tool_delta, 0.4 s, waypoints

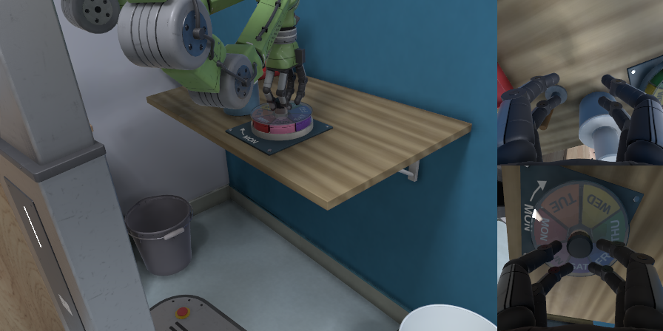R 60 385 998, 0 100 0, 62 0 79, 47, tips 18 -32 146, 18 30 146, -18 19 144, -18 -18 143. L 35 364 1244, 0 100 0, 20 0 -98, 57, tips 19 37 146, 18 -37 147, -18 -37 147, -18 36 147. Base. Camera 463, -4 49 87, 100 9 0

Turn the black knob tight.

R500500471500500499509t501496500i500506500m500516502r500483503 L500500500500500500499t500499500i500500500m500500500r500500500 B500500500
